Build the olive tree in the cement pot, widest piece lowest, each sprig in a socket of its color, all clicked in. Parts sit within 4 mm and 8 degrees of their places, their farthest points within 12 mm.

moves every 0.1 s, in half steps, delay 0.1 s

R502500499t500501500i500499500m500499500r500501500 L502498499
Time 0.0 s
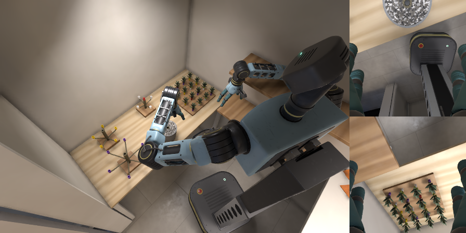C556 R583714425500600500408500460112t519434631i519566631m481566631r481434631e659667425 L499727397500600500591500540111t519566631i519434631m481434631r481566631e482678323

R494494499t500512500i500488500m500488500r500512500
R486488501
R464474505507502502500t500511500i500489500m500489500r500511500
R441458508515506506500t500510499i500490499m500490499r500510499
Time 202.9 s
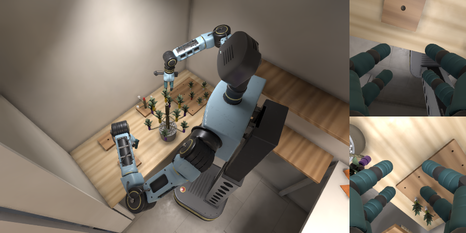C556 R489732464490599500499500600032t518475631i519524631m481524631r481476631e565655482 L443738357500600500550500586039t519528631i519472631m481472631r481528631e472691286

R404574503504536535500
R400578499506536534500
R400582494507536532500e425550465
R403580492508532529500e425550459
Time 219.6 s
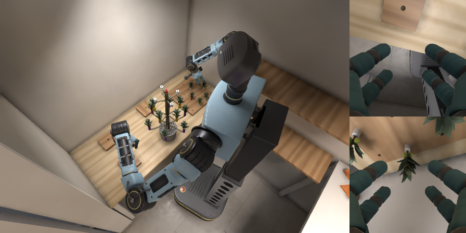C556 R551763510539591517461500592046t518469631i519531631m481531631r481469631e585662483 L443738357500600500550500586039t519528631i519472631m481472631r481528631e472692286

R511504501
R522512506
R537522512
R545530516
R548538516
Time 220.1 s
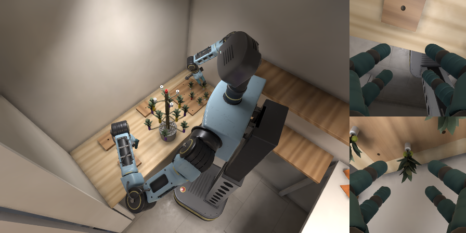C556 R555765511539591516461500592046t518469631i519531631m481531631r481469631e586663483 L443738357500600500550500586039t519528631i519472631m481472631r481528631e472692286

R544544514
R533552510
R522558506
R512564503
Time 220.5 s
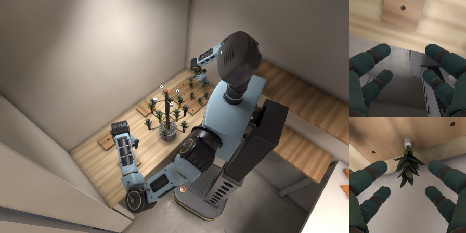C556 R560771514539591516461500592046t518469631i519531631m481531631r481469631e586665483 L443738357500600500550500586039t519528631i519472631m481472631r481528631e472692286

R507564499
R511564501
R519558505
R523548507
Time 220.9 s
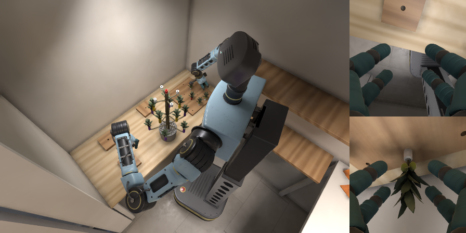C556 R563783515539590516461501592046t518469631i519531631m481531631r481469631e580673481 L443738357500600500550500586039t519528631i519472631m481472631r481528631e472692286

R522534506t500505500i500495500m500495500r500505500
R515520503
R510510503t500505500m500495500r500505500
Rt500505500i500495500m500494500r500505500
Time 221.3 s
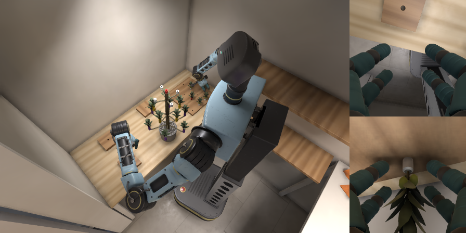C556 R566789516539591516461500592038t518473631i519528631m481527631r481473631e579676480 L443738357500600500550500586039t519528631i519472631m481472631r481528631e472692286

Rt500505500i500496500m500494500r500505500
Rt500505500i500496500m500494500r500505500
Rt500505500i500496500m500494500r500505500
Rt500505500i500496500m500494500r500505500
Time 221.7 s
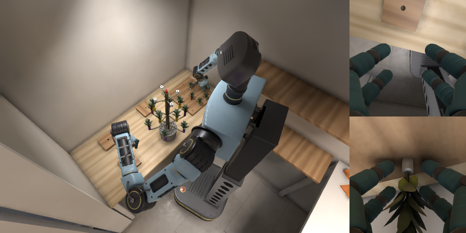C556 R566789516539591516461500592028t518479631i519523631m481521631r481478631e579677480 L443738357500600500550500586039t519528631i519472631m481472631r481528631e472692286

Rt500505500i500496500m500494500r500505500
Rt500505500i500496500m500494500r500505500
Rt500505500i500496500m500494500r500505500
Rt500505500i500496500m500494500r500505500
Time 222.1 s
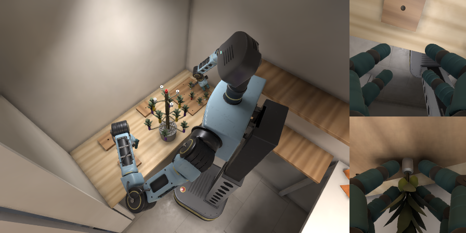C556 R566789516539591517461500592019t518484631i519519631m481515631r481483631e579677480 L443738357500600500550500586039t519528631i519472631m481472631r481528631e472692286

Rt500505500i500496500m500496500r500505500
Ri500496500r500505500
Rt501500500i500496500
Rt500502499i500499500m500498499r500501500
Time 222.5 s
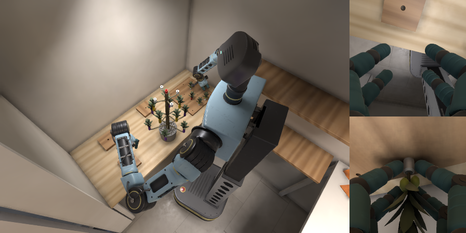C556 R566789516539591516461500592010t518488632i519515631m481510631r481489631e579677480 L443738357500600500550500586039t519528631i519472631m481472631r481528631e472692286

R502500499t500508496i500491496m500489495r500509496
Rt500514494i500483492m500481490r500517491
Rt500516493i500479490m500479489r500520489
R502496499t500513495i500483493m500487494r500513493
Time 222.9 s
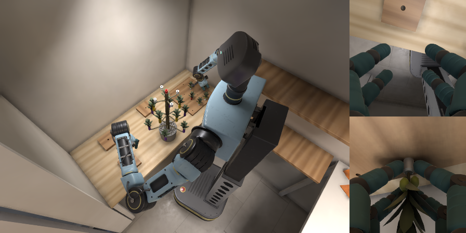C556 R566789516539591516461500592007t519490631i519513630m481505629r481494629e579677480 L443738357500600500550500586039t519528631i519472631m481472631r481528631e472692286

R502484499i500483492r500513493
R502470499t500511495i500485493m500489495r500512494
R502452499t500510496i500486494m500490495r500511495
R500440497t500510495i500485493m500489494r500512494
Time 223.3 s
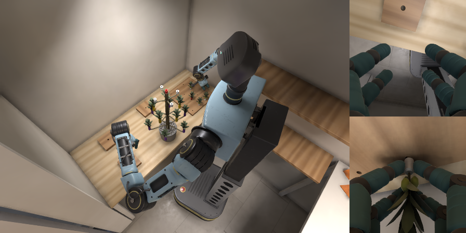C556 R566788516539591517461500592006t519491630i519513630m481505629r481494629e580675480 L443738357500600500550500586039t519528631i519472631m481472631r481528631e472692286

R494434489t500511495i500484493m500486493
R484432477i500483492m500485492r500514493
R473422458500506500500
R460408442500512500500
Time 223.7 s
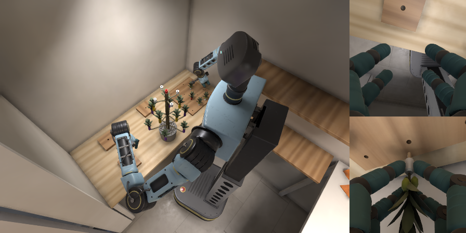C556 R565778515539591517461500592005t519491630i519513630m481505629r481494629e586669482 L443738357500600500550500586039t519528631i519472631m481472631r481528631e472692286

R453396430500516500500
R450390422500520500500
R450388420499520498500
R450390420499522498500
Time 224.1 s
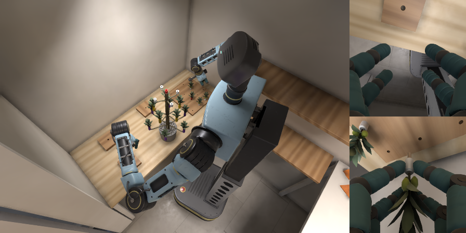C556 R558763505539591514467499594005t519491630i519513630m481504629r481494629e593662482 L443738357500600500550500586039t519528631i519472631m481472631r481528631e472692286

R451390417499524498500
R450390415499524498500
R453392413499526498500
R454392411499526498500e482476506
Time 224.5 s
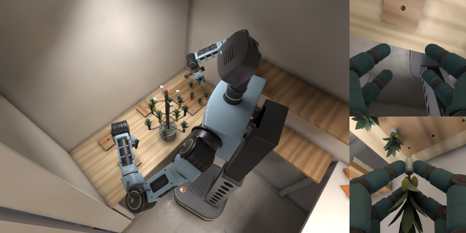C556 R550744490541591509480499598005t519491630i519513630m481504629r481494629e595658482 L443738357500600500550500586039t519528631i519472631m481472631r481528631e472692286

R453394410499526498500e475474507
R453394410499526498500e468476507
R453396407499526498500e463478508
R455396406499526498500e456478506
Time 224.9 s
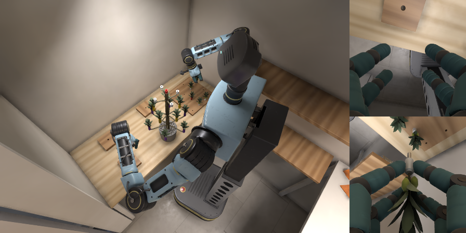C556 R543729478541591504492499600005t519491630i519513630m481504629r481494629e593655483 L443738357500600500550500586039t519528631i519472631m481472631r481528631e472692286

R455398403499528498500e451474505
R457400402498528497500
R456402400498528497500
R456404397498526497500
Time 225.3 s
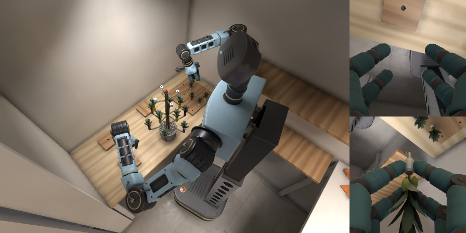C556 R535711461542591497509499600005t519491630i519513630m481504629r481494629e584650484 L443738357500600500550500586039t519528631i519472631m481472631r481528631e472692286

R455406396497526500500
R455408393497526500500
R456412390497526500500e419456487
R456414387499526498500i501484492m500486492r500513493e418450482
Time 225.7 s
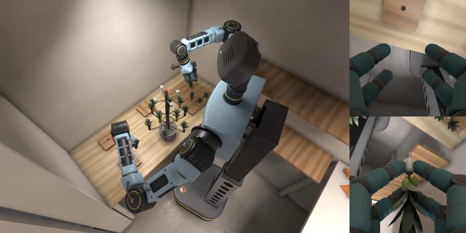C556 R528696445541591491522499597005t519491630i519513630m481504629r481494629e573645483 L443738357500600500550500586039t519528631i519472631m481472631r481528631e472692286

R454420384499526498500i501484492e415442475
R451424381497524500500i501484492e415430465
R449432378497524500500i501483492e413430456
R445440376497524500500i501483492r500514493e412436449
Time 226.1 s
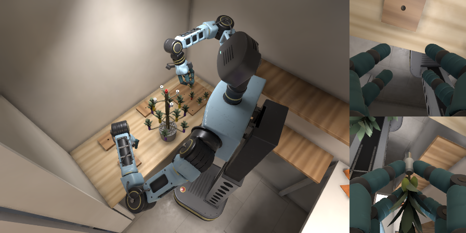C556 R522685430540591487533499594005t519491630i519513630m481504629r481493629e563638480 L443738357500600500550500586039t519528631i519472631m481472631r481528631e472692286

R441450374497524500500i501483492m500485492
R436458378497522500500i502483492
R434470385497518500500i502483492
R436478398i502483492
